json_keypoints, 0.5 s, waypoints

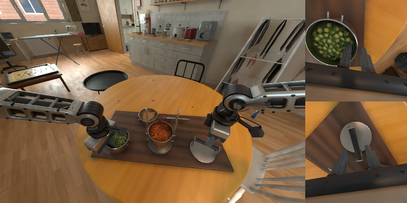R 374 -195 116, 0 0 -100, -91 41 0, 41. L 315 216 65, 0 0 -100, -97 24 0, 22. Base. Camera 125 10 495, 77 9 -63, 11 -99 0
{"right": {"points": [373.7, -194.8, 236.3, 401.6, -207.3, 116.3, 345.8, -182.4, 116.3]}, "left": {"points": [315.0, 216.5, 185.4, 295.1, 221.2, 65.4, 335.6, 211.2, 65.5]}, "base": [0.0, 0.0, 0.000]}

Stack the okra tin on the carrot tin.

{"right": {"points": [373.8, -194.9, 236.4, 401.7, -206.9, 116.4, 345.8, -182.3, 116.4]}, "left": {"points": [315.1, 215.7, 204.4, 305.7, 217.8, 84.4, 325.2, 213.0, 84.4]}}
